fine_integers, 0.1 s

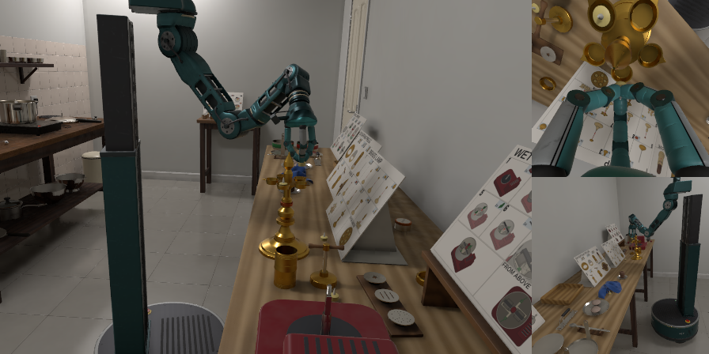R 422 -360 285, 7 -6 -100, 15 99 -5, 1, tips 0 -7 152, 6 4 151, -10 6 152. Base. Camera 53 -1450 535, 23 94 -26, 97 -23 4
42201,-36016,28483,2301,30609,-905,63,0,-712,15181,629,363,15086,-993,573,15158,0,0,0

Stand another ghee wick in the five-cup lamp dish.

42053,-36197,28444,2345,30656,-930,0,-100,-213,14979,231,264,14890,-294,-226,14661,0,0,1
